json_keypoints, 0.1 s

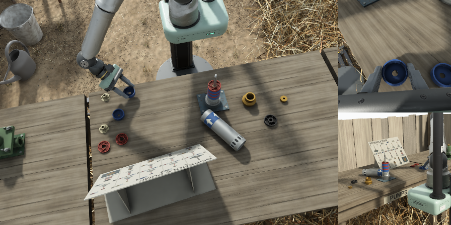R 410 -321 48, 38 60 -71, 85 -53 0, 50. Base. Camera 1102 -170 1124, -45 1 -89, 17 98 -8
{"arm": {"points": [365.0, -393.1, 132.6, 381.0, -302.7, 47.8, 440.0, -339.9, 47.9]}, "base": [0.0, 0.0, 0.000]}

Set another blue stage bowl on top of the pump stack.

{"arm": {"points": [376.3, -357.9, 163.1, 398.6, -271.5, 78.4, 444.5, -300.3, 78.4]}, "base": [0.0, 0.2, 0.000]}
